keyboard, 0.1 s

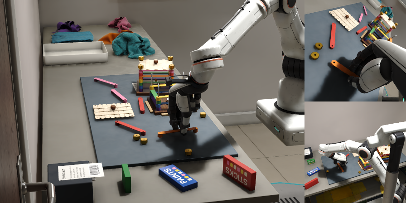R 94 665 1506, 1 100 -2, -34 2 94, 12, tips 21 49 176, 34 83 178, 9 82 178, -14 60 80, -31 59 73. Base. Camera 711, 0 36 93, 100 0 0

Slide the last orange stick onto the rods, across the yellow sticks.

> a6 r12 w16 q5 x12
